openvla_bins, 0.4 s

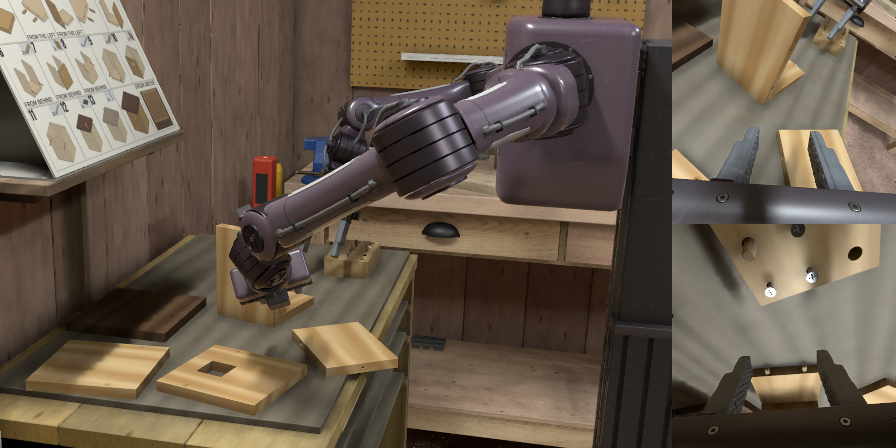R -32 49 1800, -27 94 -20, 87 15 -46, 60. L -88 106 1432, 7 29 95, 96 -29 2, 46. Base. Camera 595, 2 -97 -26

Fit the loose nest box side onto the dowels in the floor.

128 128 128 128 128 128 139 165 129 98 149 86 62 106 128 128 128
